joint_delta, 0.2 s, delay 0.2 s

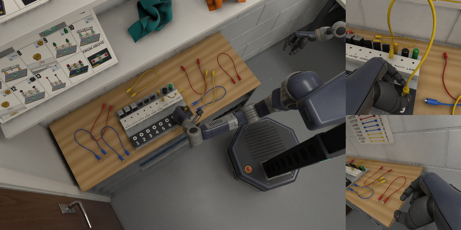R joints 68 35 -89 109 77 -62 17, 382 -12 210, -36 68 -64, 88 47 0, 11, tips 15 28 124, 15 65 126, 6 43 74, -10 40 66, -21 39 60. L joints 66 20 31 73 43 -91 -35, 279 560 65, 47 -46 -76, -70 -71 -1, 7, tips 15 -31 124, 15 -62 125, 7 -45 63, -10 -43 56, -22 -42 51. Torso joints 638. Base. Camera -181 776 1444, 31 -10 -95, -29 -96 1

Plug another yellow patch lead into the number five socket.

R500500500500500500500501t500500500i499500500m500500500r500500500l500500500 L500501499504497493508501t500501501i499500500m500502508r500502508l501503507 B500500500
